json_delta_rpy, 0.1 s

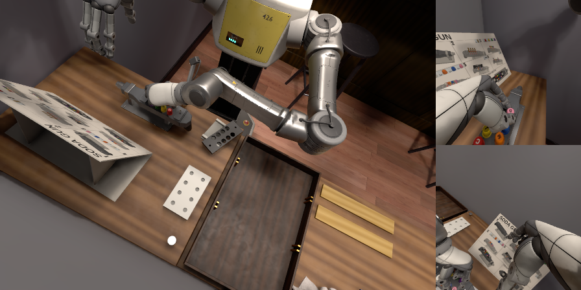R 514 -258 374, 0 0 -100, 100 0 0, 104, tips 9 -10 133, 25 112 135, 7 113 135, -11 113 131. L 456 -209 132, -49 -36 -80, -59 81 0, 2, tips 17 -39 134, 17 -65 135, 7 -49 68, -11 -46 60. Base. Camera 882 40 766, -46 1 -89, -34 92 19

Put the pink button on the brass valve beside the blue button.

{"left": {"position": {"x": 0.2, "y": -0.2, "z": -2.5}, "grip": 0.00}}
